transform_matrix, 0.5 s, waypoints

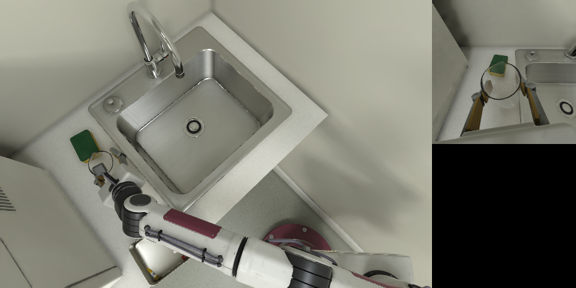R 375 830 94, 53 59 -61, 80 -58 14, 66. Camera 218 506 834, 30 1 -95, 4 -100 1
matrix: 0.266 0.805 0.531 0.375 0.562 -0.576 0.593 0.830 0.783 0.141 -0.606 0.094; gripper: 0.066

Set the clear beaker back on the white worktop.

matrix: 0.408 0.747 0.525 0.382 0.458 -0.665 0.590 0.836 0.790 0.000 -0.613 0.052; gripper: 0.061
